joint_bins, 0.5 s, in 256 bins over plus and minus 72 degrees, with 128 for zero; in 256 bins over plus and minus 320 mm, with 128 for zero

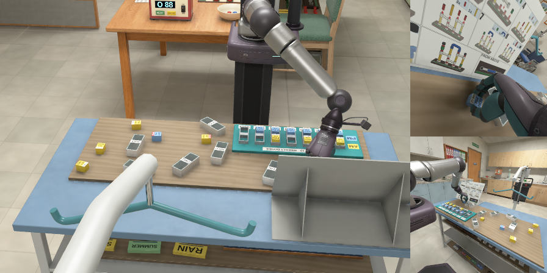R joints -5 76 45 69 81 -61 -72, 663 244 40, 0 0 -100, 89 -45 0, 24, tips 15 25 124, 24 63 126, 7 64 126, -10 40 66, -21 39 59. Torso joints 722. Base. Camera 1992 24 1037, -83 -10 -55, -11 99 0

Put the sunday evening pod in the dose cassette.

130 123 130 132 130 127 125 17 128 134 126 127 125 127 128 127 127 128 128 126 128 128 127 128 128 128 128
